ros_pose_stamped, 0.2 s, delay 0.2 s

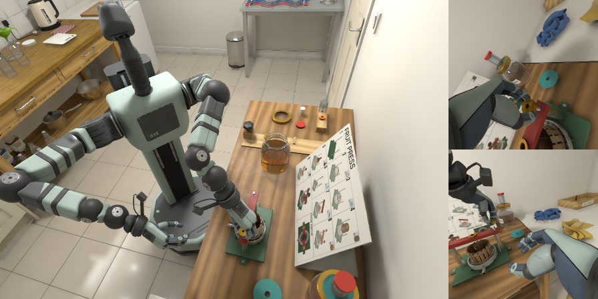R 520 -119 151, 5 82 -56, 100 -7 -1, 30, tips 12 18 104, 20 61 106, 5 61 105, -8 34 55. L 634 35 165, 0 0 -100, -95 -31 0, 22, tips 13 -21 104, 20 -56 106, 5 -56 105, -8 -36 46. Base. Camera 920 -127 894, -61 29 -74, 53 84 -10
right_pose: {position: {x: 0.5201, y: -0.1189, z: 0.1509}, orientation: {x: -0.647, y: -0.602, z: -0.339, w: 0.322}}
right_gripper: {position: 0.0299}
right_thumb: {thumb_x: 0.0121, thumb_y: 0.0181, thumb_z: 0.1045}
right_index: {index_x: 0.0204, index_y: 0.0606, index_z: 0.1056}
right_middle: {middle_x: 0.0049, middle_y: 0.0605, middle_z: 0.1053}
right_ring: {ring_x: -0.0083, ring_y: 0.0336, ring_z: 0.0552}
left_pose: {position: {x: 0.6339, y: 0.0350, z: 0.1653}, orientation: {x: 0.809, y: -0.588, z: 0.000, w: 0.000}}
left_gripper: {position: 0.0222}
left_thumb: {thumb_x: 0.0128, thumb_y: -0.0212, thumb_z: 0.1041}
left_index: {index_x: 0.0199, index_y: -0.0560, index_z: 0.1055}
left_middle: {middle_x: 0.0053, middle_y: -0.0559, middle_z: 0.1048}
left_ring: {ring_x: -0.0084, ring_y: -0.0364, ring_z: 0.0464}
base: {forward: 0.0000, left: 0.0000, turn_left: 0.000}

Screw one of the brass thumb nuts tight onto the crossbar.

right_pose: {position: {x: 0.5201, y: -0.1187, z: 0.1510}, orientation: {x: -0.648, y: -0.602, z: -0.339, w: 0.322}}
right_gripper: {position: 0.0301}
right_thumb: {thumb_x: 0.0122, thumb_y: 0.0179, thumb_z: 0.1045}
right_index: {index_x: 0.0204, index_y: 0.0607, index_z: 0.1056}
right_middle: {middle_x: 0.0049, middle_y: 0.0604, middle_z: 0.1053}
right_ring: {ring_x: -0.0087, ring_y: 0.0334, ring_z: 0.0552}
left_pose: {position: {x: 0.6356, y: 0.0350, z: 0.1639}, orientation: {x: 0.808, y: -0.588, z: 0.021, w: 0.003}}
left_gripper: {position: 0.0077}
left_thumb: {thumb_x: 0.0137, thumb_y: -0.0345, thumb_z: 0.1006}
left_index: {index_x: 0.0188, index_y: -0.0482, index_z: 0.1035}
left_middle: {middle_x: 0.0051, middle_y: -0.0509, middle_z: 0.1026}
left_ring: {ring_x: -0.0084, ring_y: -0.0365, ring_z: 0.0463}
base: {forward: 0.0000, left: -0.0001, turn_left: 0.000}
